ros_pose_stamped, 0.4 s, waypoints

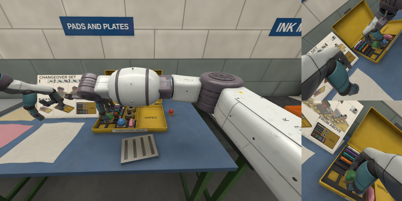R 731 248 939, 0 -1 -100, 100 4 0, 34, tips 21 29 153, 30 83 154, 6 84 154. L 652 470 1026, 1 0 -100, -94 35 -1, 39, tips 21 -17 153, 21 -99 155, 8 -54 93. Base. Camera 257 1 1301, 88 0 -48, 0 -100 0
right_pose: {position: {x: 0.7314, y: 0.2485, z: 0.9386}, orientation: {x: 0.694, y: 0.720, z: -0.002, w: 0.004}}
right_gripper: {position: 0.0340}
right_thumb: {thumb_x: 0.0208, thumb_y: 0.0292, thumb_z: 0.1530}
right_index: {index_x: 0.0295, index_y: 0.0834, index_z: 0.1543}
right_middle: {middle_x: 0.0056, middle_y: 0.0839, middle_z: 0.1541}
left_pose: {position: {x: 0.6515, y: 0.4704, z: 1.0257}, orientation: {x: -0.571, y: 0.821, z: -0.003, w: 0.005}}
left_gripper: {position: 0.0393}
left_thumb: {thumb_x: 0.0213, thumb_y: -0.0168, thumb_z: 0.1530}
left_index: {index_x: 0.0211, index_y: -0.0988, index_z: 0.1547}
left_middle: {middle_x: 0.0084, middle_y: -0.0542, middle_z: 0.0925}
base: {forward: 0.0000, left: 0.0000, turn_left: 0.000}

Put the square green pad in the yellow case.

right_pose: {position: {x: 0.7322, y: 0.2482, z: 0.9078}, orientation: {x: 0.694, y: 0.720, z: 0.002, w: 0.004}}
right_gripper: {position: 0.0199}
right_thumb: {thumb_x: 0.0214, thumb_y: 0.0393, thumb_z: 0.1511}
right_index: {index_x: 0.0292, index_y: 0.0754, index_z: 0.1523}
right_middle: {middle_x: 0.0058, middle_y: 0.0815, middle_z: 0.1544}
left_pose: {position: {x: 0.6516, y: 0.4698, z: 1.0258}, orientation: {x: -0.575, y: 0.818, z: -0.003, w: 0.004}}
left_gripper: {position: 0.0396}
left_thumb: {thumb_x: 0.0209, thumb_y: -0.0166, thumb_z: 0.1530}
left_index: {index_x: 0.0211, index_y: -0.0990, index_z: 0.1547}
left_middle: {middle_x: 0.0084, middle_y: -0.0548, middle_z: 0.0924}
base: {forward: 0.0001, left: 0.0000, turn_left: 0.000}
